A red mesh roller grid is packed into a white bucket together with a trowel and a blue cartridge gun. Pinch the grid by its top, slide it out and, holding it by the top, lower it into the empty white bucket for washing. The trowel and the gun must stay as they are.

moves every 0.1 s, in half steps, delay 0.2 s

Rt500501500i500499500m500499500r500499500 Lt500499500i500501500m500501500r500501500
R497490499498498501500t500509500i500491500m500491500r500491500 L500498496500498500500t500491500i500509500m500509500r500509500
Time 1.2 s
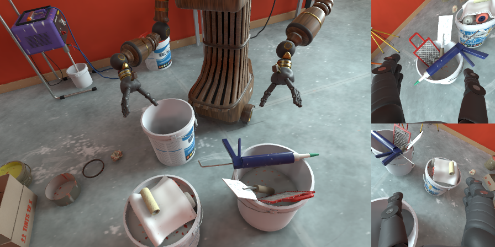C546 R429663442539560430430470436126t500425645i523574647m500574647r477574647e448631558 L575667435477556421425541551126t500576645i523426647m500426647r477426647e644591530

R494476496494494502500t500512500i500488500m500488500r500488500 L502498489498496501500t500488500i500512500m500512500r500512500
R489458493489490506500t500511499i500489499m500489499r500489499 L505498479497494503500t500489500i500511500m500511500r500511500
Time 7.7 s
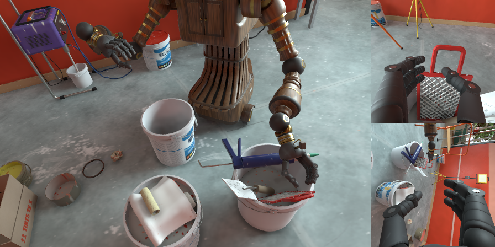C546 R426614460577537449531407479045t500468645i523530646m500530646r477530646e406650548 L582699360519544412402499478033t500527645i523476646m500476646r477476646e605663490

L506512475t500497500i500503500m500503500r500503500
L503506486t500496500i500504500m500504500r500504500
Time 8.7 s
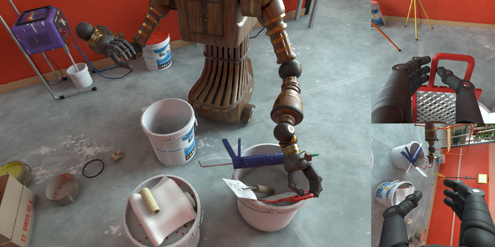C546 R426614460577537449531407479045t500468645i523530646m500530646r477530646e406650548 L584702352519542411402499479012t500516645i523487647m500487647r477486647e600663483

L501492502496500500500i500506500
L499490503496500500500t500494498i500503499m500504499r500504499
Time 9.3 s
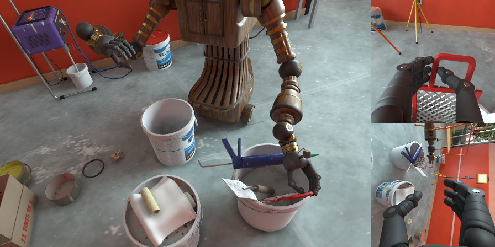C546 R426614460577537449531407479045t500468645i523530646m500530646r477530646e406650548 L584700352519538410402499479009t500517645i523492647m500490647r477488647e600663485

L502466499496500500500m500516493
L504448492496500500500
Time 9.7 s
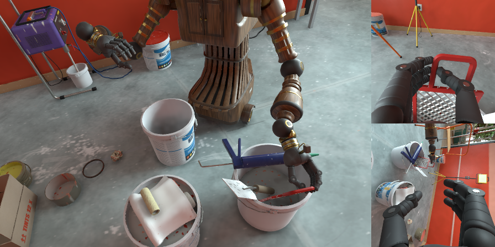C546 R426614460577537449531407479045t500468645i523530646m500530646r477530646e406650548 L584694353520534408402499479006t500515644i523492646m500491646r477489646e603662486

L507400495491500499500
L505394502489500498500
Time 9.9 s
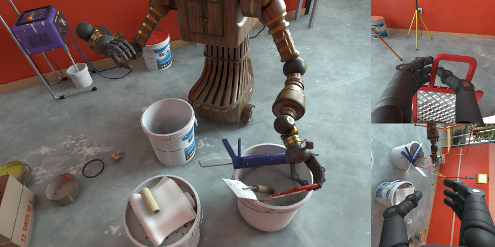C546 R426614460577537449531407479045t500468645i523530646m500530646r477530646e406650548 L584688352520532407402499479006t500515644i523492646m500491646r477489646e605660485

L503394508489500498500
L501394508489500498500
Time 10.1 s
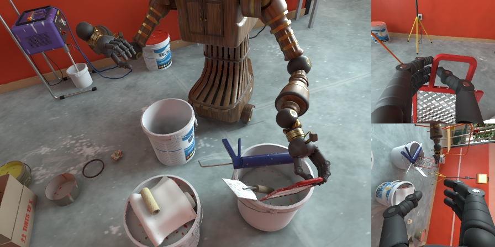C546 R426614460577537449531407479045t500468645i523530646m500530646r477530646e406650548 L585675351520529406402498479006t500515644i523492646m500491646r477489646e610657483

L498396507489500498500
L491402503490508497500
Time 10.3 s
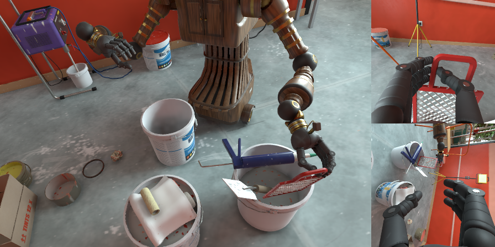C546 R426614460577537449531407479045t500468645i523530646m500530646r477530646e406650548 L585663352520524405402499479006t500515644i523492646m500491646r477489646e615654483

L481412501493516498500
L468436501496526500500
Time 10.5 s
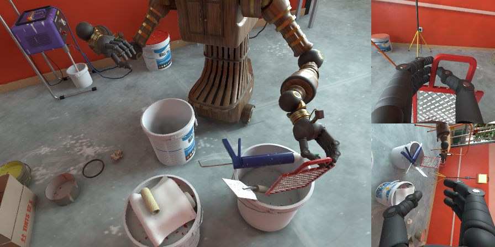C546 R426614460577537449531407479045t500468645i523530646m500530646r477530646e406650548 L585652353520520404402498479006t500515644i523492646m500491646r477489646e619650481

L457460505498534501500
L448474510498536501500
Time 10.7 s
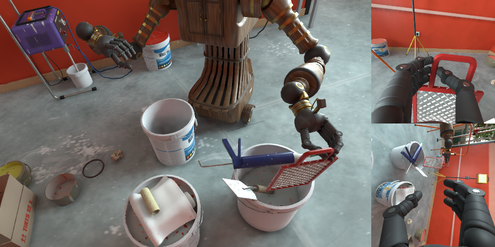C546 R426614460577537449531407479045t500468645i523530646m500530646r477530646e406650548 L583642353514517403401499485006t500515644i523492646m500491646r477489646e624644479

L444478514498536501500
L441480520498538501500
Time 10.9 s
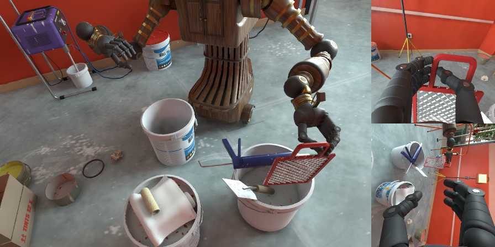C546 R426614460577537449531407479045t500468645i523530646m500530646r477530646e406650548 L578637353502517401400499498006t500515644i523492646m500491646r477489646e629638478

L438484523498538501500
L431486527498538501500
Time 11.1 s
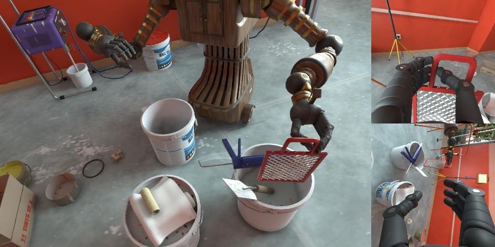C546 R426614460577537449531407479045t500468645i523530646m500530646r477530646e406650548 L573636354492516402400499508006t500515644i523492646m500491646r477489646e632634478

L428488531500538500500
L426488536500538500500
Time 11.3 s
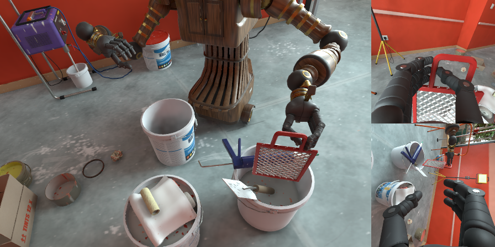C546 R426614460577537449531407480045t500468645i523530646m500530646r477530646e406650548 L564633357475515404403499525006t500515644i523492646m500491646r477489646e635630478

L423486539498536501500
L425490538498534501500
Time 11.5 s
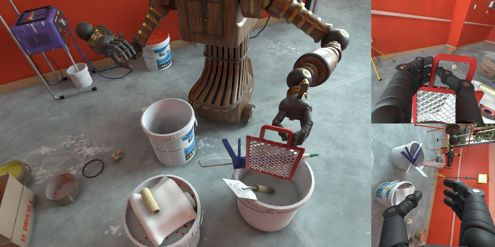C546 R426614460577537449531407479045t500468645i523530646m500530646r477530646e406650548 L558632360465515408407499536006t500515644i523492646m500491646r477489646e636629478

L428492537498532501500
L427492540498532501500
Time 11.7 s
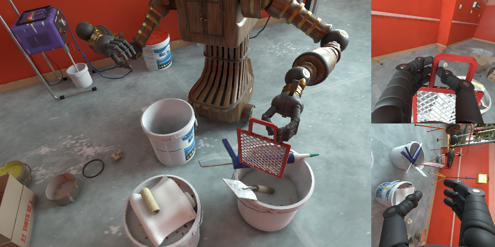C546 R426614460577537449531407479045t500468645i523530646m500530646r477530646e406650548 L550631364452514413412499548006t500515644i523492646m500491646r477489646e635630478

L427494544500534500500
L423494545500534500500
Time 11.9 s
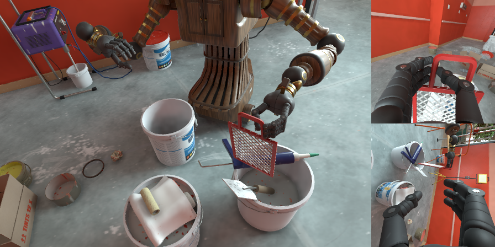C546 R426614460577537449531407479045t500468645i523530646m500530646r477530646e406650548 L541630368442514420419499559006t500515644i523492646m500491646r477489646e632634478

L416492550498536501500
L411494554498536501500
